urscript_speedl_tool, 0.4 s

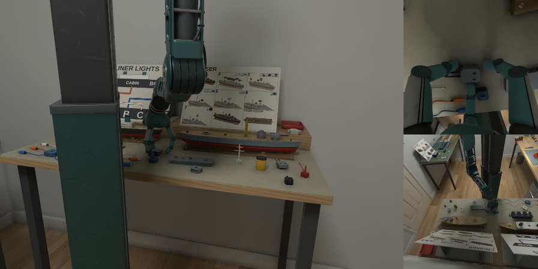R -159 303 908, 0 100 0, 58 1 -82, 55, tips 0 -36 152, 31 18 152, -31 18 152. Base. Camera 322, 1 26 97, 100 -2 0

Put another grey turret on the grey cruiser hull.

speedl(in_tool([0.000, 0.000, 0.000, 0.00, 0.00, 0.00]), a=5)
rq_move(220)
set_thumb([0.000, 0.040, 0.000])
set_index([-0.034, -0.021, 0.000])
set_middle([0.033, -0.021, 0.000])
set_base([0.000, 0.000, 0.000])
